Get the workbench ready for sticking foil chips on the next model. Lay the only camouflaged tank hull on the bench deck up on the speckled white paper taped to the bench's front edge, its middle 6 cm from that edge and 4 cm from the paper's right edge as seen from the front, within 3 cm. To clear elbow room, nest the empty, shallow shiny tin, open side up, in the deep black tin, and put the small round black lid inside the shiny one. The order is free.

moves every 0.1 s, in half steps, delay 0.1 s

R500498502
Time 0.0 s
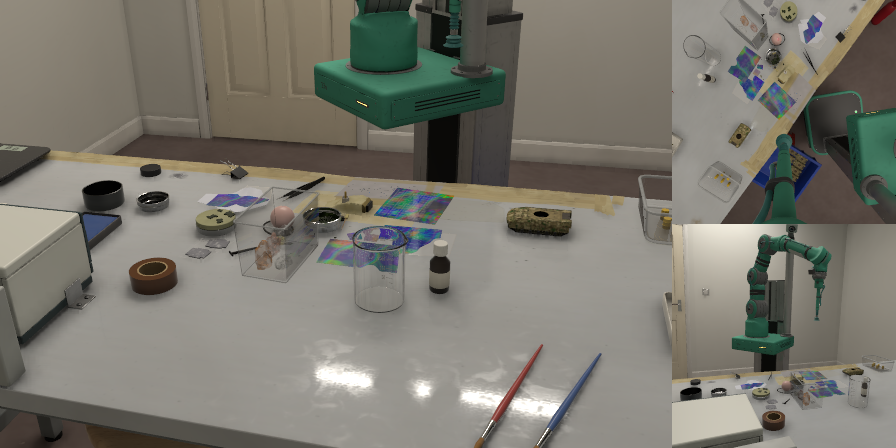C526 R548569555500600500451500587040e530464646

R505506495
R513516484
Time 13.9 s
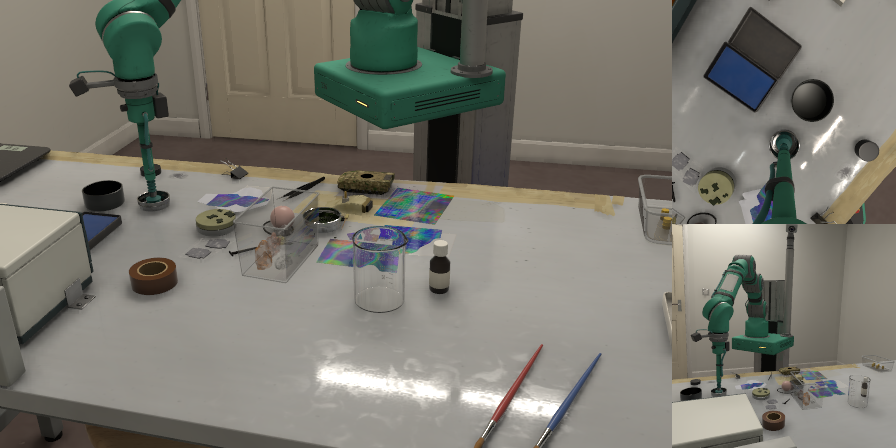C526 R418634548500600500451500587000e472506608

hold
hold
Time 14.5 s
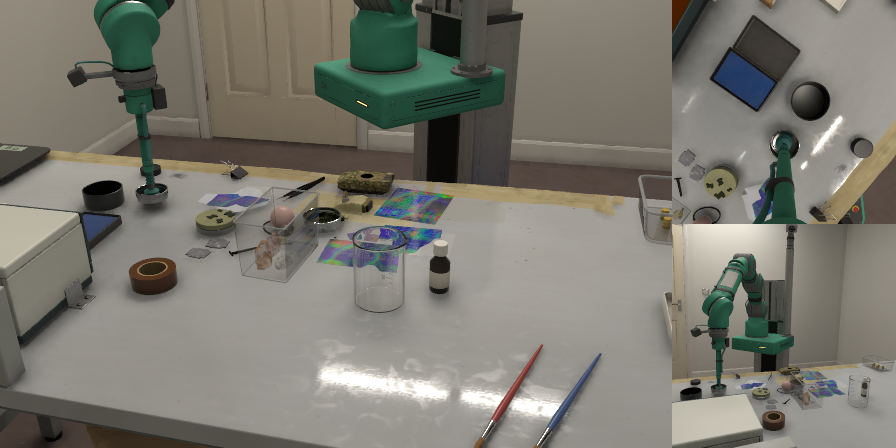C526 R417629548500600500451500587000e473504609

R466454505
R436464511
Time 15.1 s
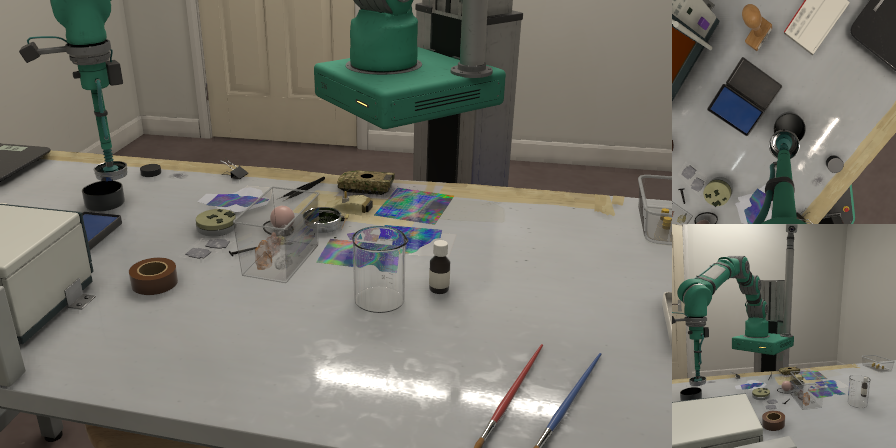C526 R398621551501600500451500587000e465508611

R479514502
hold
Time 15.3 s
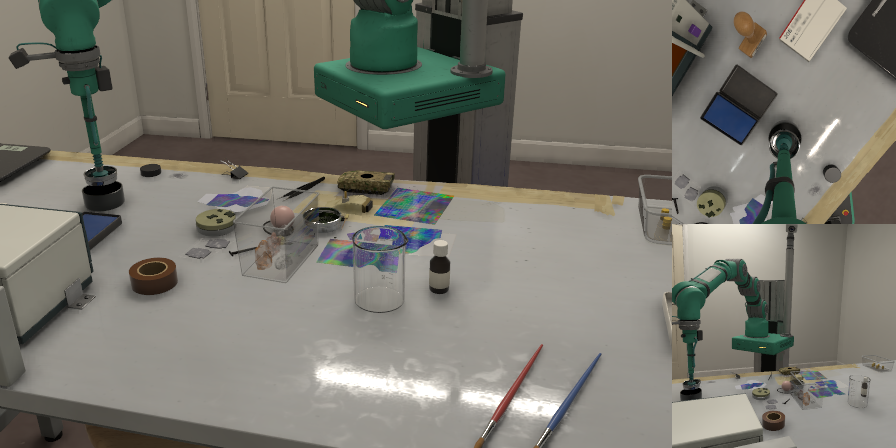C526 R395624552501600500451500587000e461512611

hold
R500500500
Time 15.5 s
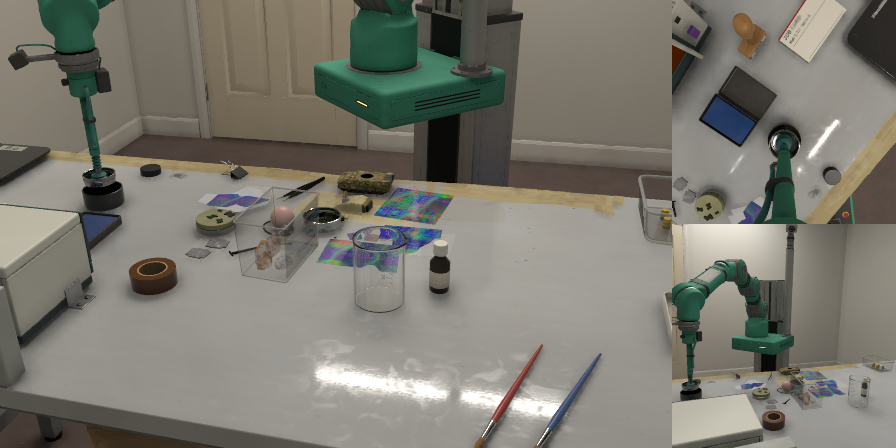C526 R394624552500600500451500587000e461512611

R500502500
R500512502
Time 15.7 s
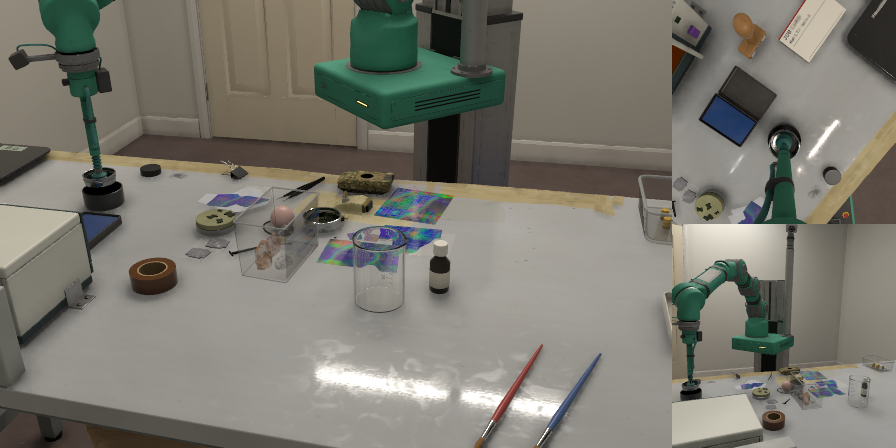C526 R394624552500600500451500587000e461512611

R500524502
R498536500
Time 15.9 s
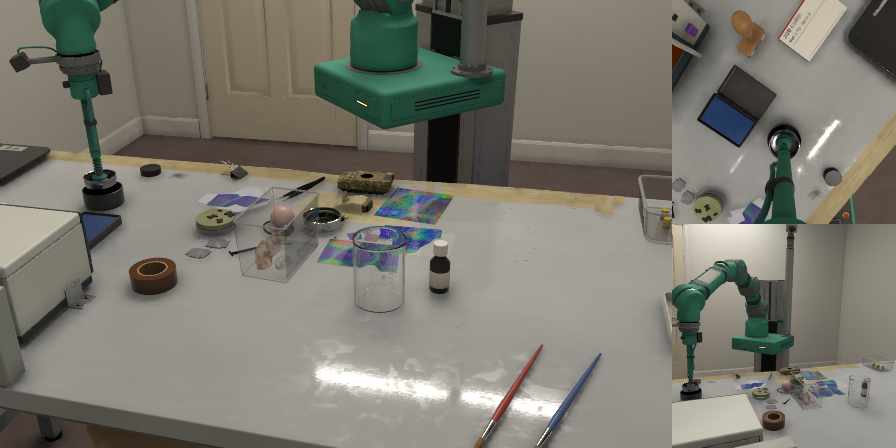C526 R395627552500600500451500587000e461513610

R498538500
R500532500
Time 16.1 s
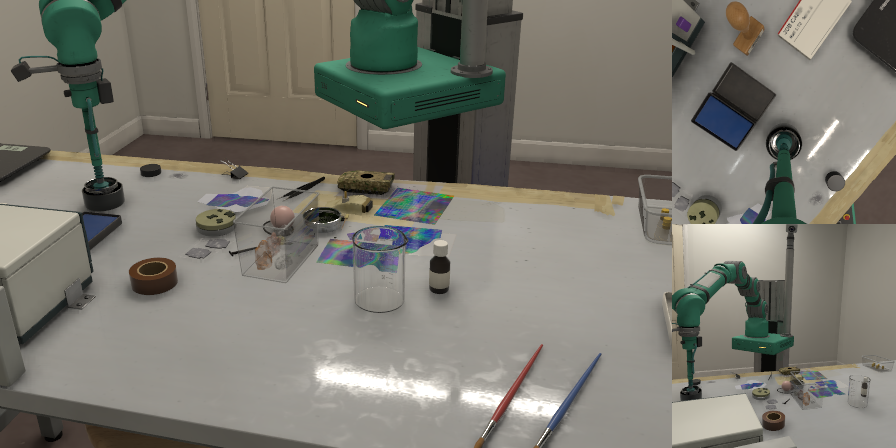C526 R394630552500600500451500587000e460514610

R498518500
R498508500
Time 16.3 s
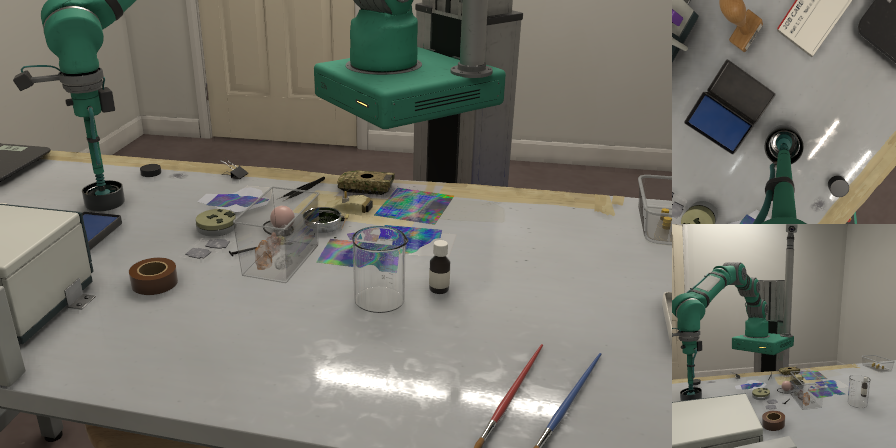C526 R394633552500600500451500587000e460517609

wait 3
R500502500
R502504502
hold
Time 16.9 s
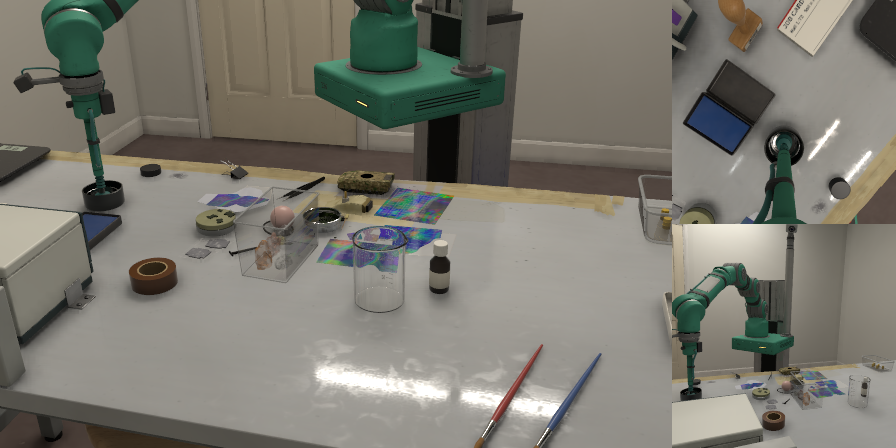C526 R394633552500600500451500587000e460517609

hold
hold
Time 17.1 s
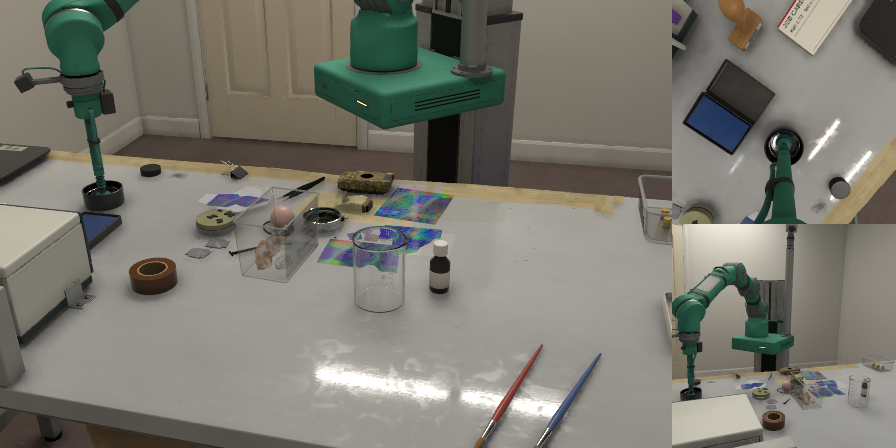C526 R394633552500600500451500587000e460517609

R500504500500500500530
hold
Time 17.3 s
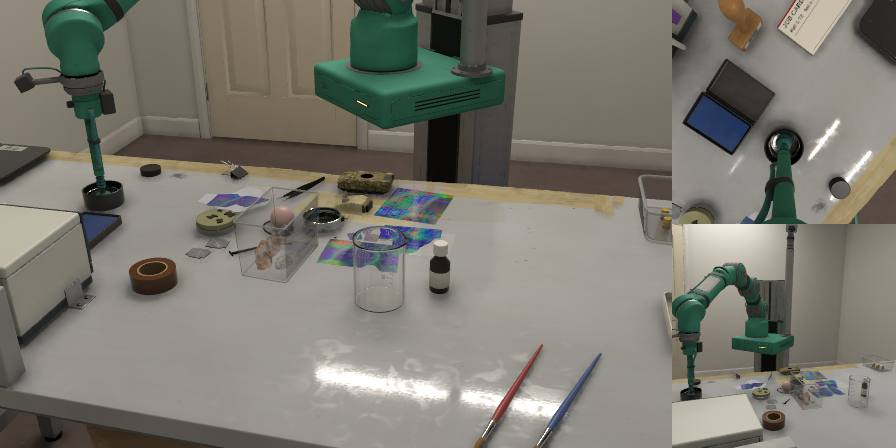C526 R394633552500600500451500587000e460517609

hold
hold
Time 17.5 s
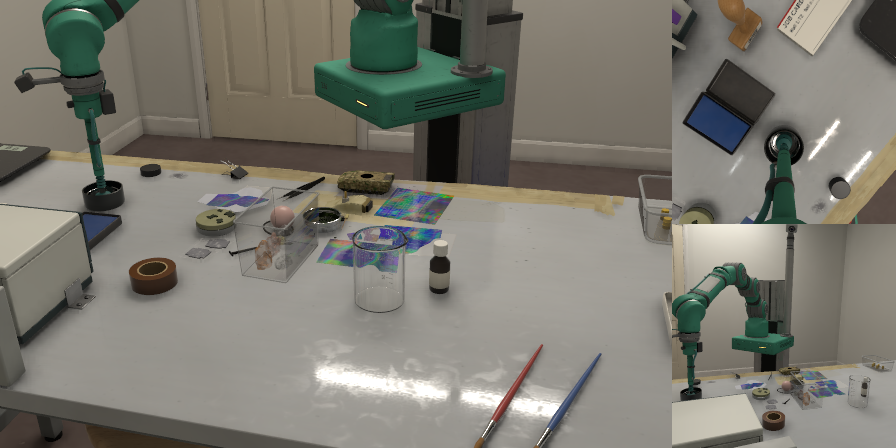C526 R394634552500600500451500587040e460517609

hold
hold
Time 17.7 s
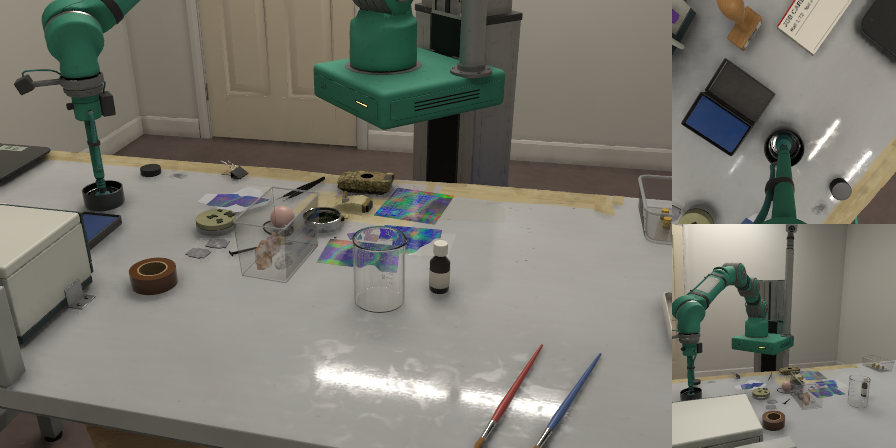C526 R394634552500600500451500587040e460517609

R500488502
R500472502
R503450507
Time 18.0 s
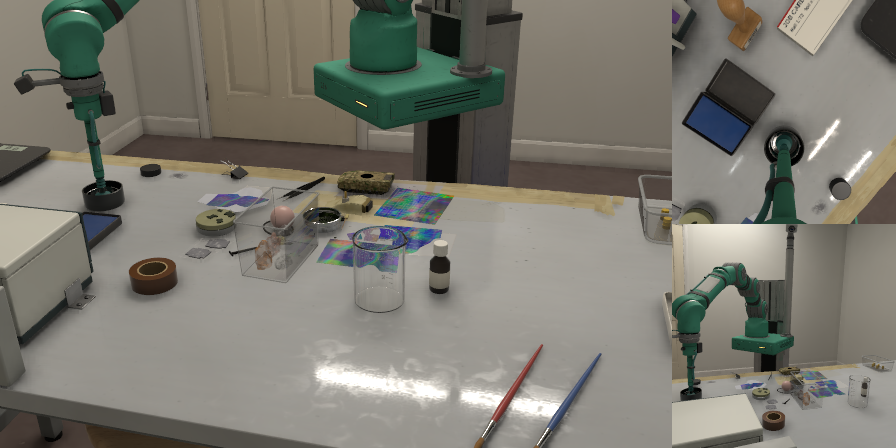C526 R394633552500600500451500587040e460516610

R507428518
R516430542
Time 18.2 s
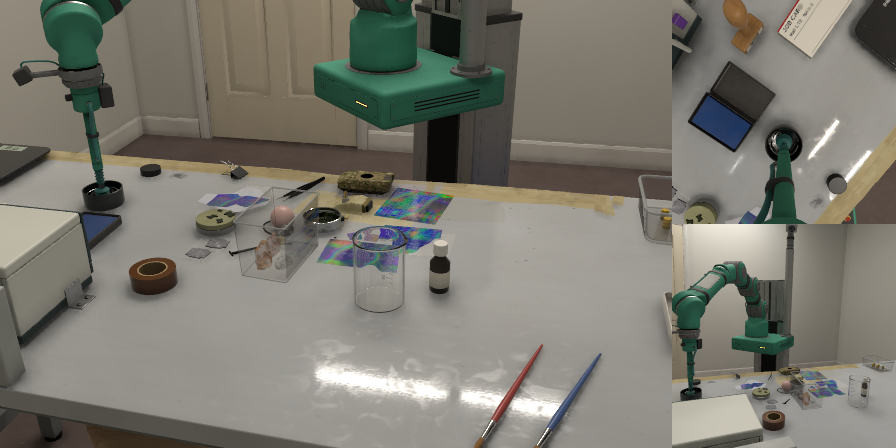C526 R394629552500600500451500587040e461513611

R527456569
R533480588
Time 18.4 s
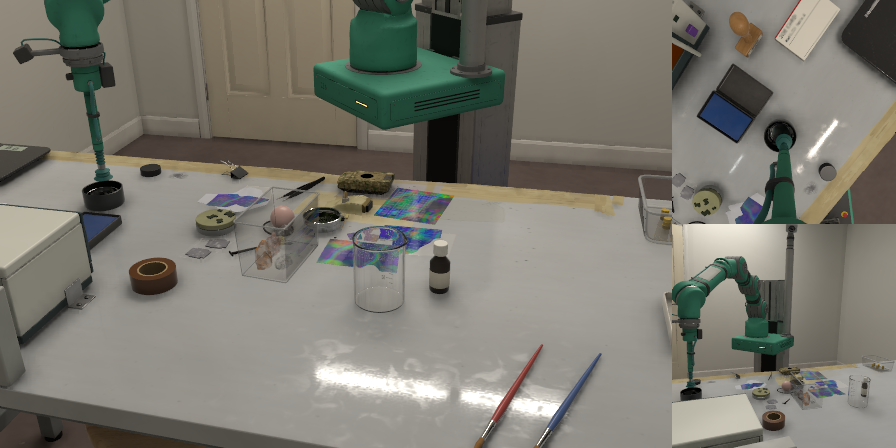C526 R397620558499600500451500587040e465502617

R536490595
R536498595
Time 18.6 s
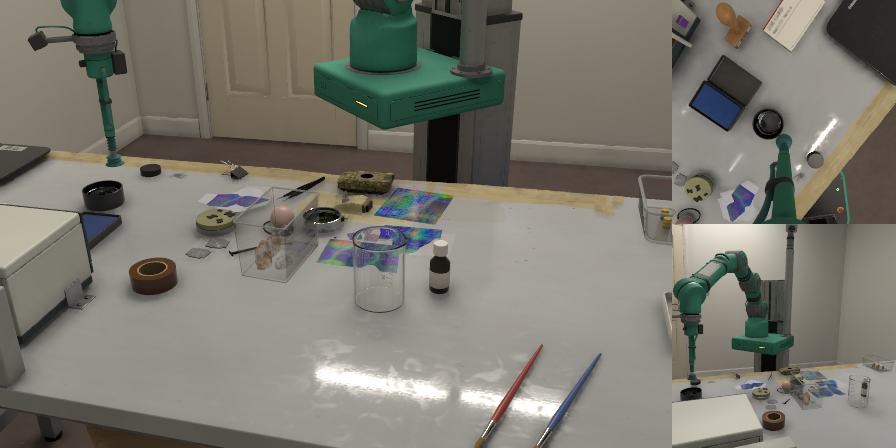C526 R400619568499600499451500587040e468496623

R534508591
R527516575
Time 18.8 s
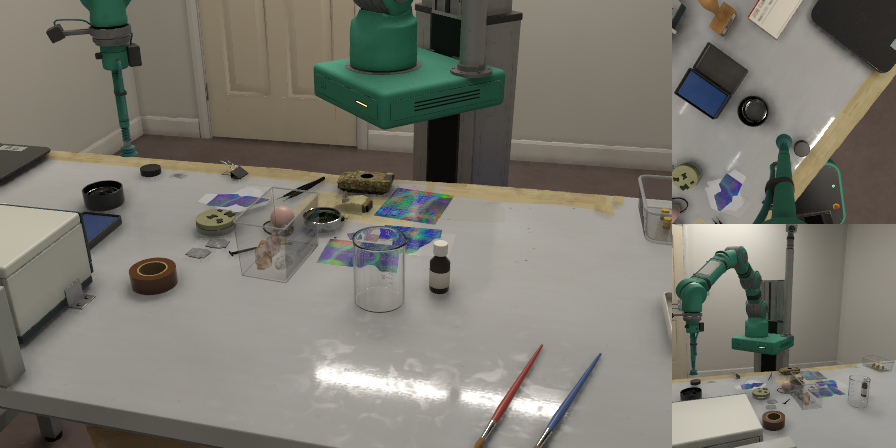C526 R403619576499600499451500587040e470493626

R517524544
R508524520
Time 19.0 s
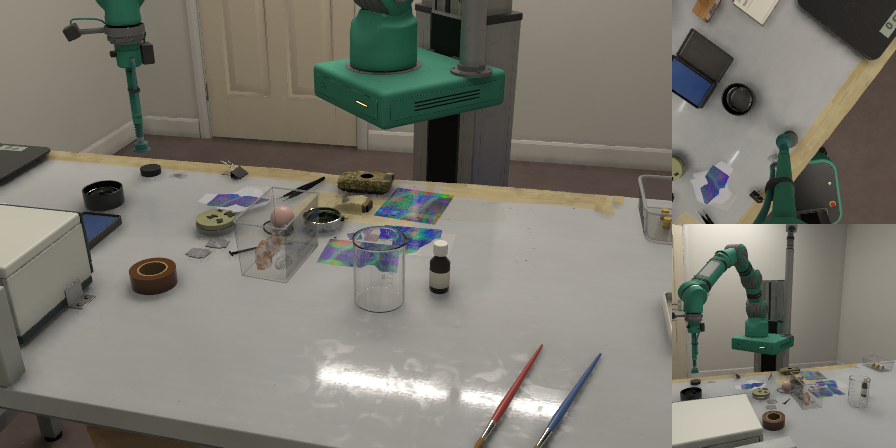C526 R407622585499600499451500587040e472490631

R503512507
hold
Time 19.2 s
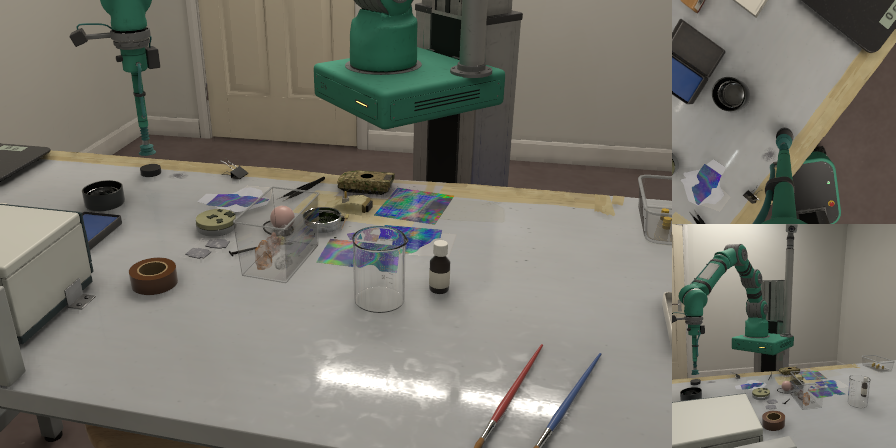C526 R407624587500600500451500587040e472490631

hold
hold
hold
